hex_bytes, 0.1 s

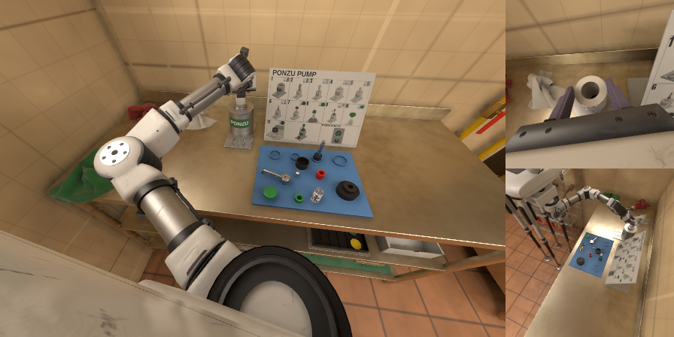R -52 318 688, -8 60 80, 99 0 10, 57. Base. Head 16 50. Camera 1411, 0 76 64, 100 0 0

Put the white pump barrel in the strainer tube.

79B7FA848800800800864800800800800800
